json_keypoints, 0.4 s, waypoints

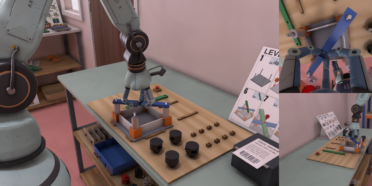R 377 -47 93, 15 7 -99, -86 -48 -17, 20, tips 0 -21 134, 13 10 131, -13 10 131. Base. Camera -223 -582 517, 67 60 -42, 66 -75 -3
{"arm": {"points": [358.6, -55.2, 211.3, 394.2, -37.7, 96.4, 360.0, -56.7, 89.7], "thumb": [0.0, -21.2, 133.7], "index": [12.7, 9.8, 131.3], "middle": [-13.0, 9.8, 131.1]}, "base": [0.0, 0.0, 0.000]}

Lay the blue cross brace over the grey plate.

{"arm": {"points": [358.6, -55.2, 211.4, 394.1, -37.8, 96.4, 360.1, -56.6, 89.8], "thumb": [0.0, -22.2, 133.7], "index": [13.7, 10.8, 131.3], "middle": [-14.0, 10.8, 131.1]}}
